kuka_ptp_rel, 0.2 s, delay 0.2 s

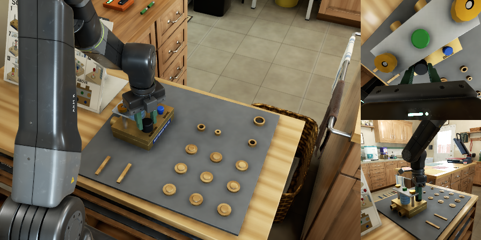R joints -16 41 97 0 41 136, 509 62 917, 0 0 -100, 87 -50 0, 36. Torso joints 508. Base. Camera -120 -365 1677, 63 32 -71, 44 -90 -1

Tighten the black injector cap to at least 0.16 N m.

PTP_REL {A1 0.00, A2 0.03, A3 -0.06, A4 0.01, A5 0.10, A6 0.58}
GRIP(50.5)
